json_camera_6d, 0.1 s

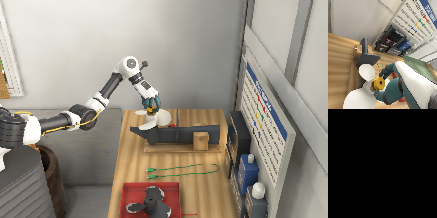R -61 -6 1570, 0 85 53, 84 29 -46, 40, tips 16 20 125, 24 75 126, 6 75 126, -9 41 57, -22 41 51. Base. Camera 1872, -1 -85 -53
{"arm": {"position": [-0.061, -0.006, 1.570], "rotation": [0.543, -0.445, 0.712, 0.840, 0.287, -0.461], "gripper": 0.040, "thumb": [0.016, 0.020, 0.125], "index": [0.024, 0.075, 0.126], "middle": [0.006, 0.075, 0.126], "ring": [-0.009, 0.041, 0.057], "little": [-0.022, 0.041, 0.051]}, "base": [0.000, 0.000, 0.000]}

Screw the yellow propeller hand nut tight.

{"arm": {"position": [-0.061, -0.005, 1.570], "rotation": [0.112, -0.524, 0.845, 0.994, 0.060, -0.094], "gripper": 0.044, "thumb": [0.016, 0.017, 0.125], "index": [0.024, 0.077, 0.126], "middle": [0.006, 0.076, 0.126], "ring": [-0.010, 0.041, 0.062], "little": [-0.022, 0.039, 0.056]}, "base": [0.000, 0.000, 0.000]}
